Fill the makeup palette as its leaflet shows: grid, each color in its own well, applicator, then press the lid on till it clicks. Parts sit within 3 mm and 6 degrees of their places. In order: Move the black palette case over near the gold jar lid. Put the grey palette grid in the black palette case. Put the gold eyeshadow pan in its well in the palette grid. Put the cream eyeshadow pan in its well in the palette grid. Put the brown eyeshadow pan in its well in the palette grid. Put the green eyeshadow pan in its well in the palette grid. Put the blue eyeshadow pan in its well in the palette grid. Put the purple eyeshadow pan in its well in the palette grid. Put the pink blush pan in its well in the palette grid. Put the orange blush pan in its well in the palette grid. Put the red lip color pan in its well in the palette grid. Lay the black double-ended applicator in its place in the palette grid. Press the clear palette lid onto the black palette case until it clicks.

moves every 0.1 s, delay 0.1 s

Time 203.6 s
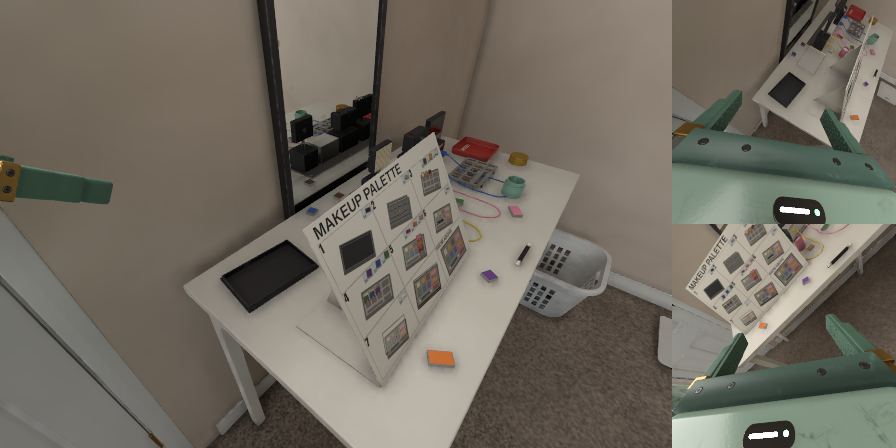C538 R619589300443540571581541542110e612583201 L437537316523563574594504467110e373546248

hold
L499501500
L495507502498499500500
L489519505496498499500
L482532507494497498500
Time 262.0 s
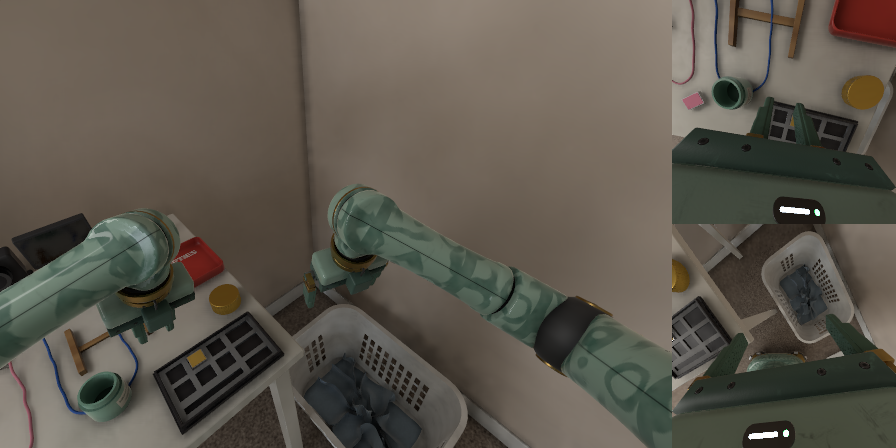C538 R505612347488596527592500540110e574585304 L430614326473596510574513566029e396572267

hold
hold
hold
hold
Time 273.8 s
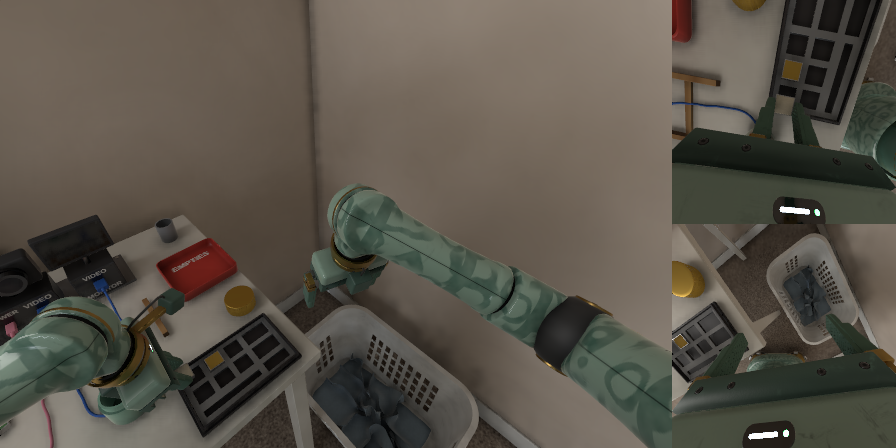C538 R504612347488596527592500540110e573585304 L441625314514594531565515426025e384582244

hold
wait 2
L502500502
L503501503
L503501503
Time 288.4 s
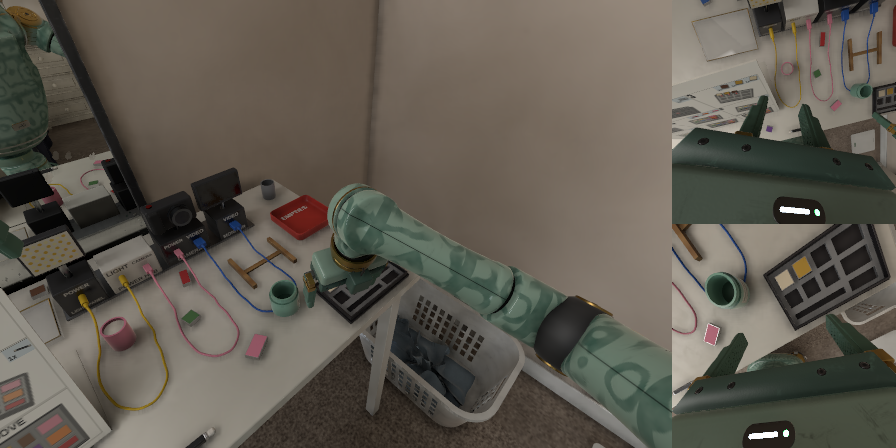C538 R504612347488596527592500540110e573585304 L408560314492596528595500530044e372535246

B474551500
B474552501
B474552501
B475551500
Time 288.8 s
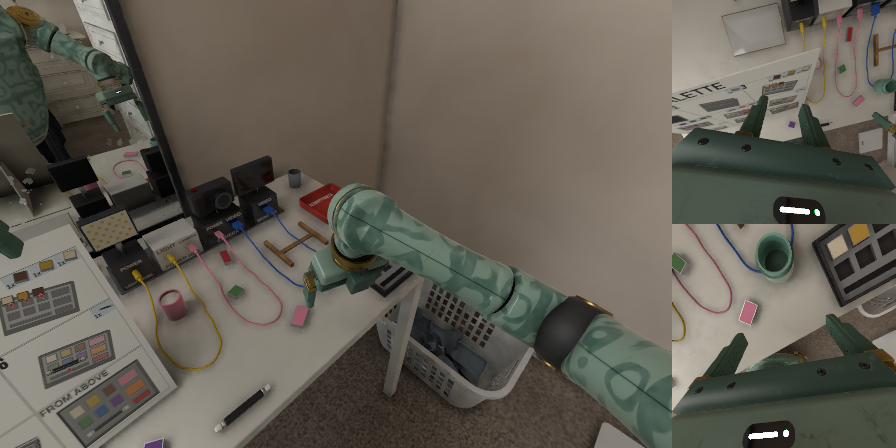C538 R504612347488596527592500540110e573585304 L408560314492596528595500530044e372535246

B475550500
B475550500
B475550500
B475550501
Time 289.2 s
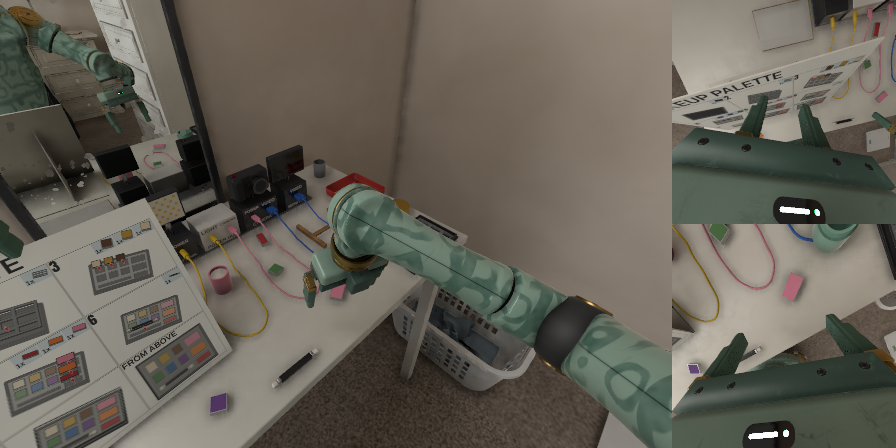C538 R504612347488596527592500540110e573585304 L408560314492596528595500530044e372535245

B476548501
B476547500
B477546500
B478544500
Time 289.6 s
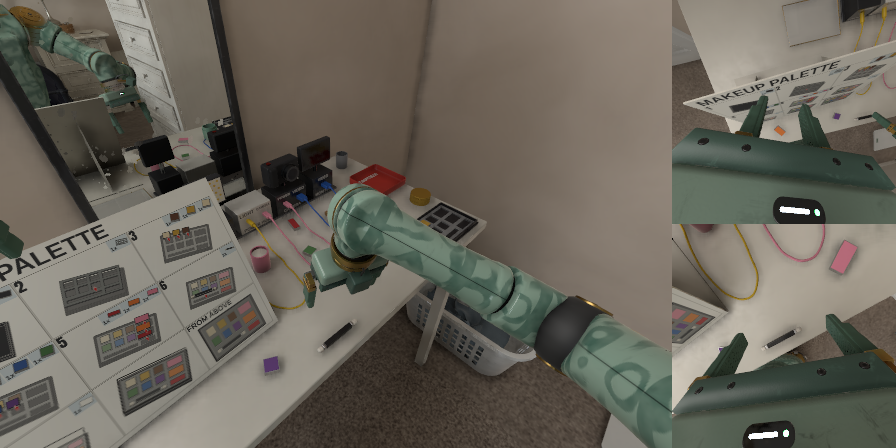C538 R504612347488596527592500540110e573585304 L408560314492596528595500530044e372535246

B479542500
B480540500
B481539500
B482536501
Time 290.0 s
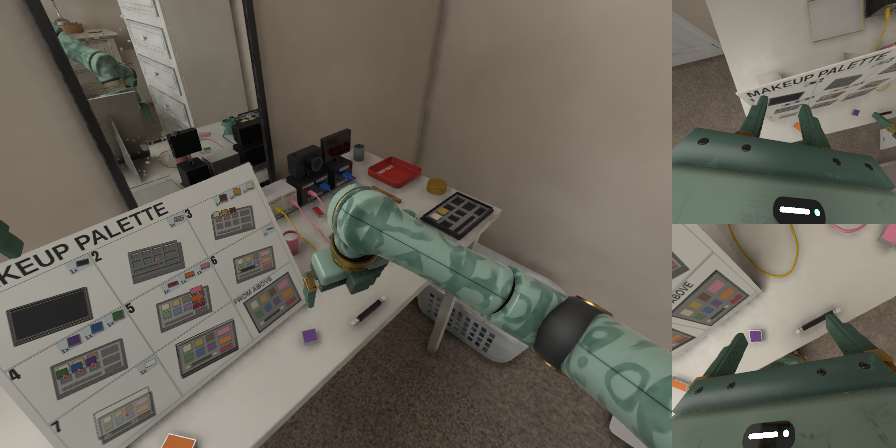C538 R504612347488596527592500540110e573585304 L408560314492596528595500530044e372535246

B483534500
B484532500
B485529500
B486526500
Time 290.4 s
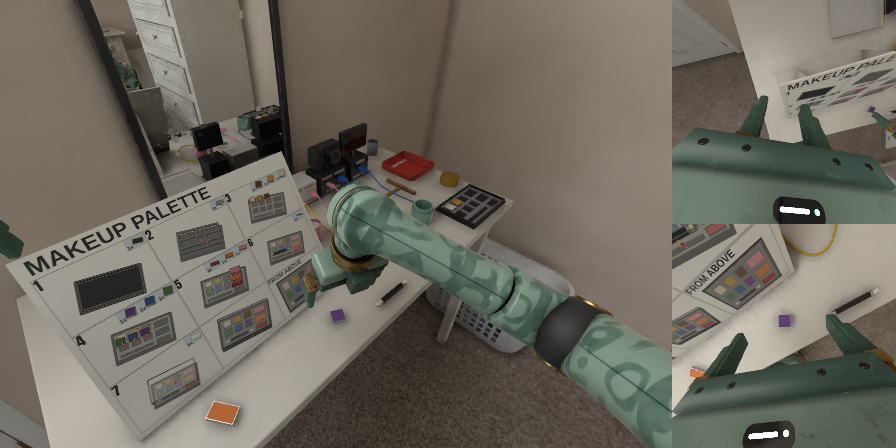C538 R504612347488596527592500540110e573585304 L408560314492596528595500530044e372535246

B488524500
B490522500
B491519500
B492515500
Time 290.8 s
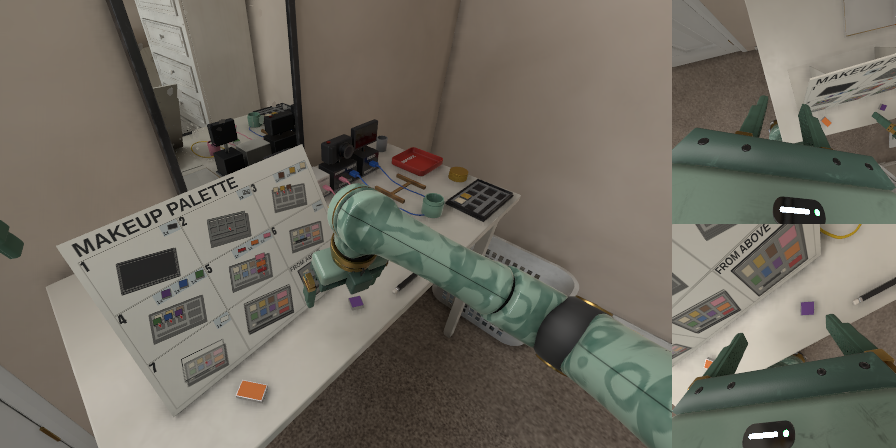C538 R504612347488596527592500540110e573585304 L408560314492596528595500530044e372535246

B494512500
B495509500
B497506500
B498503501
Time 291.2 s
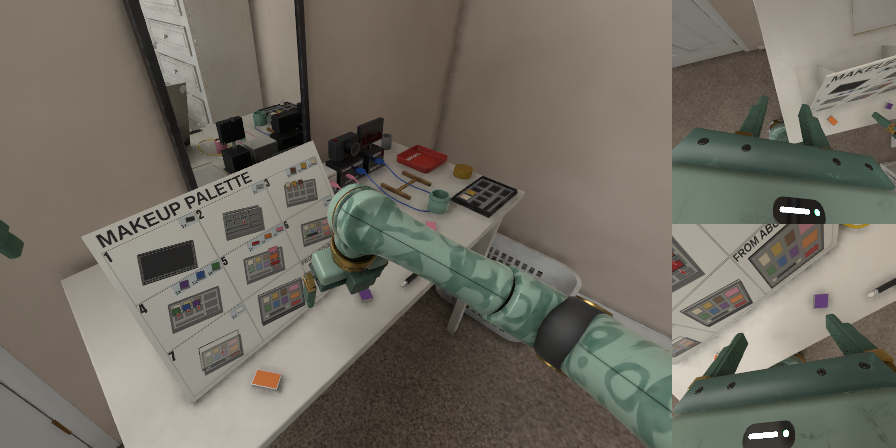C538 R504612347488596527592500540110e573585304 L408560314492596528595500530044e372535246

B499503499
B499505494
B498509487
B497514481
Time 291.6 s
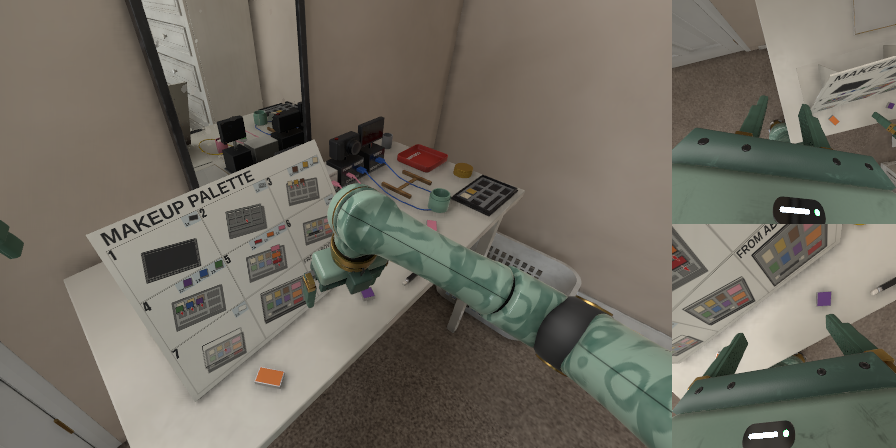C538 R504612347488596527592500540110e573585304 L408559314492596528595500530044e371535245

B497519475
B496524468
B495528462
B494533457
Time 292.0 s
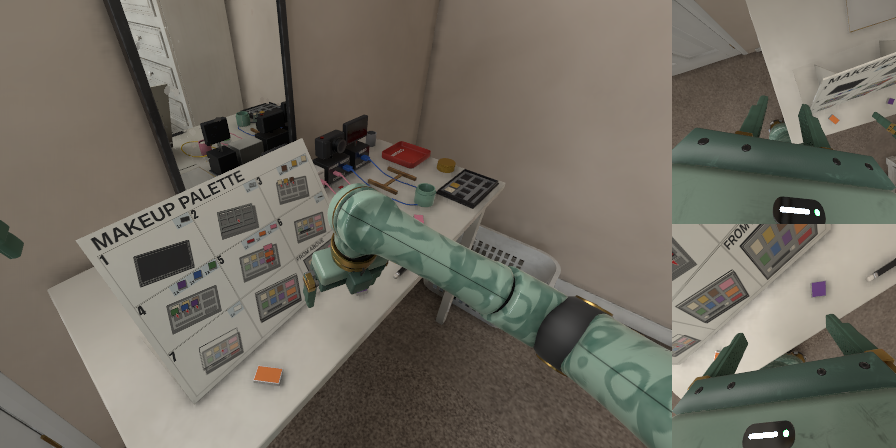C538 R504612347488596527592500540110e573585304 L408560314492596528595500530044e372535245

B493537452
B493540447
B493544443
B492547439
